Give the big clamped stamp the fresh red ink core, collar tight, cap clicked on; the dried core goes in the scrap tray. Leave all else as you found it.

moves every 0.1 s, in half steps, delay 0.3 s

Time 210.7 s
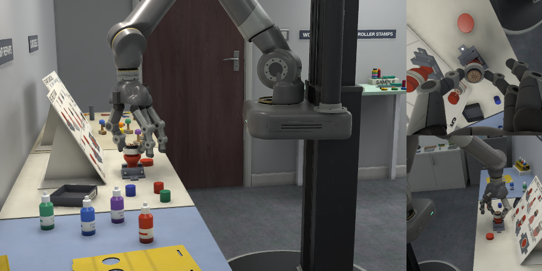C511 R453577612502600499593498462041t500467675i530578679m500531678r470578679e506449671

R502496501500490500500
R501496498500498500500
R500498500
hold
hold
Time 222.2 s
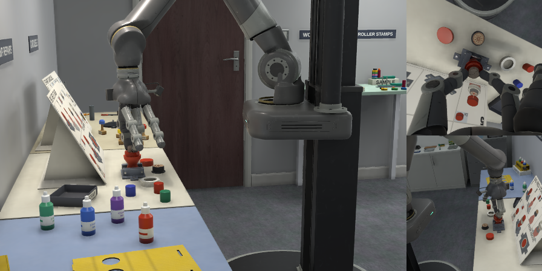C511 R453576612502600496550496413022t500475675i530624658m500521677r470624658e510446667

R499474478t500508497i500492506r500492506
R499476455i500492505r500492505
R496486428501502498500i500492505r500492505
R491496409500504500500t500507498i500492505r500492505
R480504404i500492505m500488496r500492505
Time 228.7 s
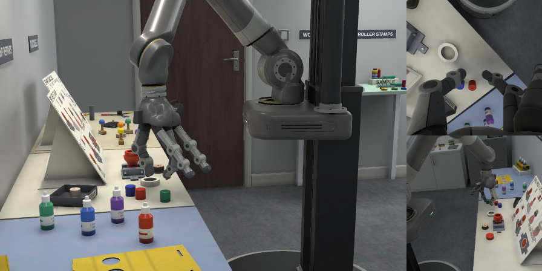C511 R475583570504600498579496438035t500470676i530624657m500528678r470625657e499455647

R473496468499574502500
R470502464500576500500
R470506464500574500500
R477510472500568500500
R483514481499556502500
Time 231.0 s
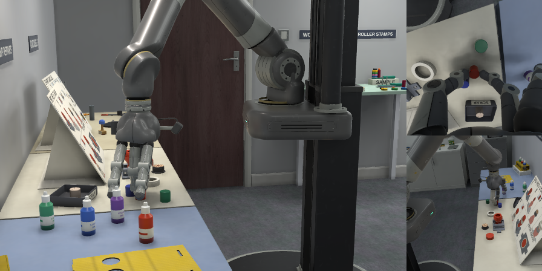C511 R465590558500600496488496401022t500476676i530624658m500522678r470623658e499460632

R499464509500496500500i500492506r500492506
R495454520500490500500t500507498i500492505r500492505
R491448543500488500500i500492505r500492505
R488450567500488500500i500492505r500492505
R484464586500486500500i500492505r500492505e521470563
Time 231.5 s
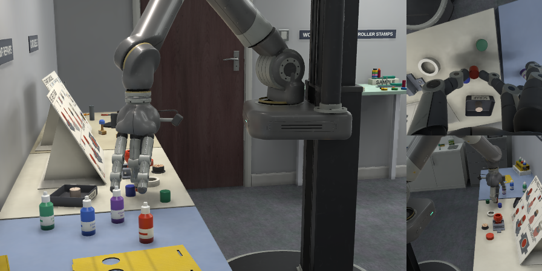C511 R465585559500600496490496401020t500477675i530613666m500520677r470613666e500458634

R480476593501486498500i500492505r500492504
R480482597501486498500i500494503r500493504
R480482597501484498500
R480482597502484501500r500496502
R481484595502486501500i500498501
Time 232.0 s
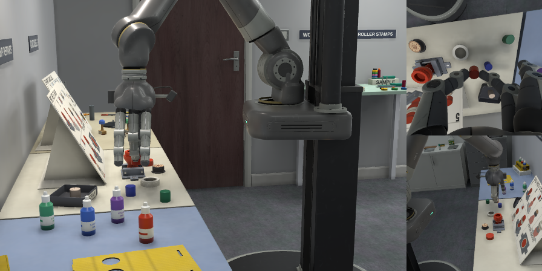C511 R461574578500600495503495400020t500477675i530601674m500520677r470601673e506449649

R484488586501486498500
R484494574501488498500
R486504555501488498500
R493510535502490501500
R497512517
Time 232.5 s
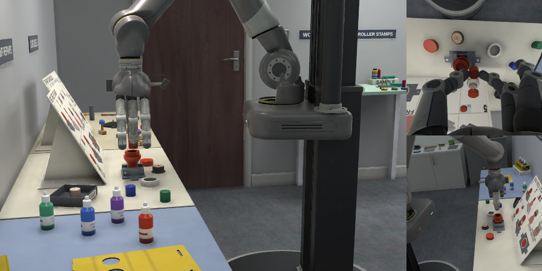C511 R455569604501600495517495402020t500477675i530597676m500520677r470595677e514444662

R500508504
R500504500501500498500
hold
R500500500
hold
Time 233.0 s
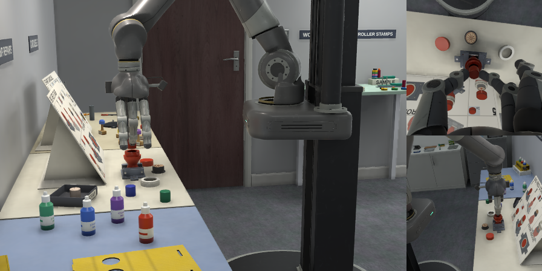C511 R453571612501600496524496403020t500477675i530596676m500520677r470595677e514444666

hold
R500502500
R502506501
R502510501
R500514500
R500514500
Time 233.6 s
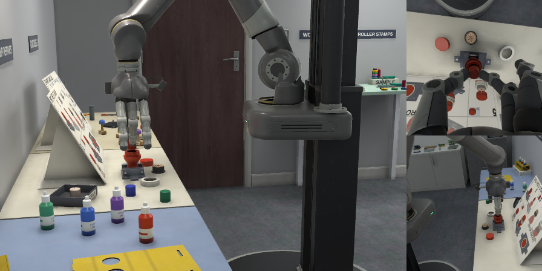C511 R453572612501600496524496403020t500477675i530596676m500520677r470595677e514444666

R500512500
R500508500
R500506500
hold
hold
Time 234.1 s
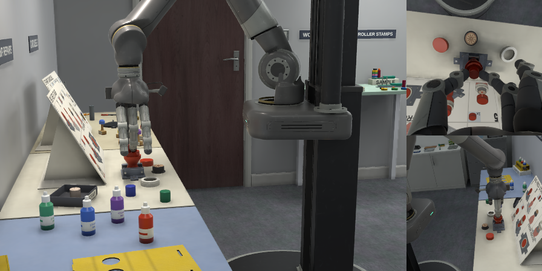C511 R453575612501600496524496403020t500477675i530596676m500520677r470595677e512445665

hold
Rt500504499m500495499
R500498500499498502500t500500501m500499500
Rt500498500m500501500
R500498500500498500500t500497500m500503500
R500494500t500496499m500504499
R500488500t500492500i500508496m500508500r500509496
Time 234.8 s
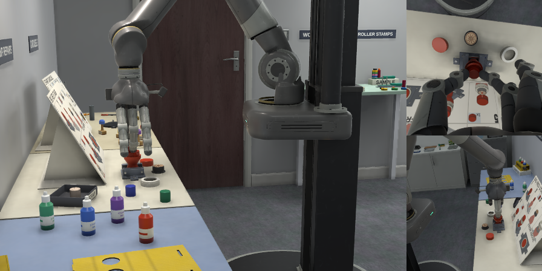C511 R453576612501600496525496403021t500476675i530596676m500521677r470595677e512445665

R500480500t500491500i500517490m500509500r500517491
R503478502i500517490m500508501r500523486
R524494510500492500500i500516489r500519487
R545516518500482500500t500497500i500514490
R559538521503476499500i500510492r500507494
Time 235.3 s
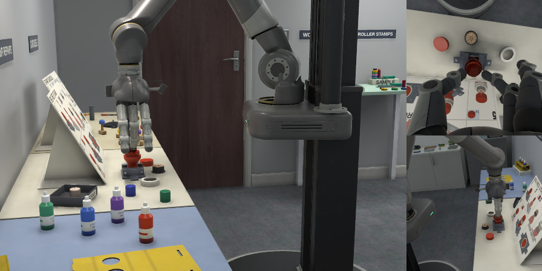C511 R453573612501600496526496403036t500469675i530603673m500528677r470602673e513444666

R560550524503474499500i500507494m500501500r500504496
R550546518500474500500r500503497
R534536513500474500500r500504496
R519524507502476501500r500503497
R506512501502480501500
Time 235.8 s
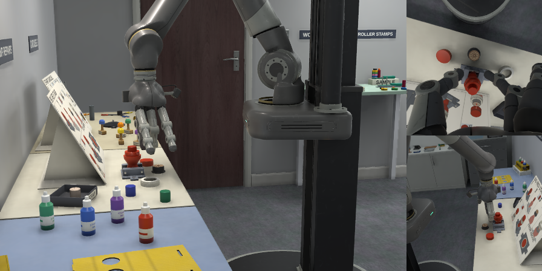C511 R465579617502600497541497409045t500464676i530623659m500533678r470622660e518442667

R502504501500488500500
Rr500503497
hold
Rr500503497
R500502500r500503497
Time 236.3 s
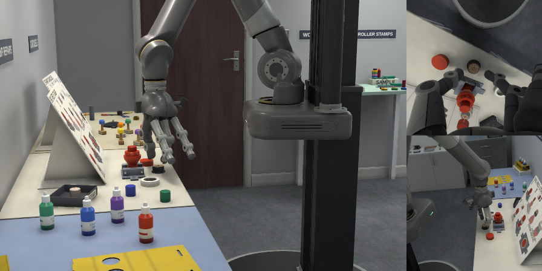C511 R470585619501600498558498419046t500464676i530625657m500533678r470620661e516443668

R500512500r500506494
R500524500
R500530500
R502526501
R502518501
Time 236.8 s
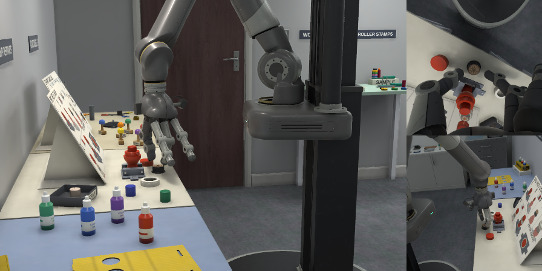C511 R470587619502600498558497419046t500464676i530625657m500533678r470618663e515443668

R500510500
hold
hold
Rt500503500m500496500
Rt500511500m500488500
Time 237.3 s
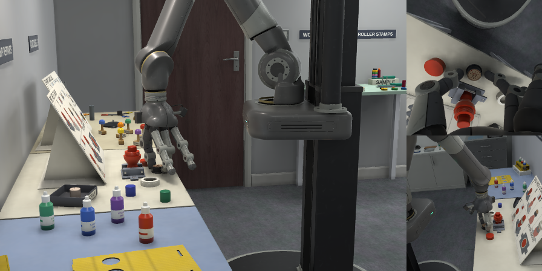C511 R470592619502600498558497419046t500464675i530625657m500533678r470619662e510446667

R500500500500498500500
Rt500507500m500499500
R500502500500498500500t500502500i500499501m500496499r500505496
R500500500t500504498i500493506m500490496r500502498
R500492500t500507498m500484495r500497502
R500480500500498500500i500492506r500493506
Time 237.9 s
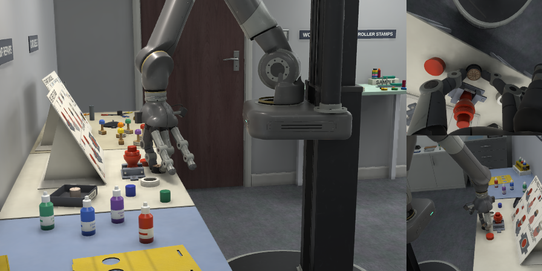C511 R470592619501600498559497419030t500472676i530625657m500525678r470619662e510446667

R500464500500492500500t500509497i500492506r500493505
R497452501500488500500i500492506r500496503
R494438499500484500500i500492505r500497502
R485428494501480498500i500492505r500495503
R468430488501478498500i500492505m500487496r500498502
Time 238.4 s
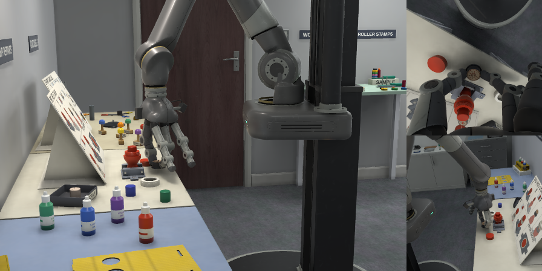C511 R470588619501600498562498422028t500472676i530615664m500523677r470612667e514444667

R452442483498478499500i500492505r500497502e492506514
R442466480498480499500i500492505r500496502
R442488480500480500500
R455504482500482500500
R470510487500486500500i500499500r500497502
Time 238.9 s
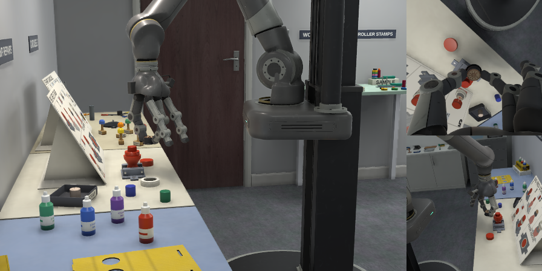C511 R464570616502600498576497435028t500472675i530604672m500523677r470607671e521441670

R485510494502492501500r500496502
R497510498
R500504500i500498501r500499500
Ri500497501r500498500
hold
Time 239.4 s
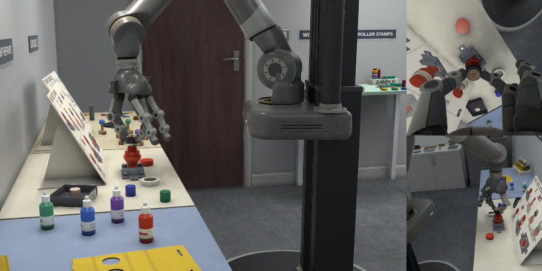C511 R453570612503600499584497446028t500472675i530598675m500523677r470601674e510446671

Rr500496502
hold
R500504500
R502508501
R502512501
R500514500
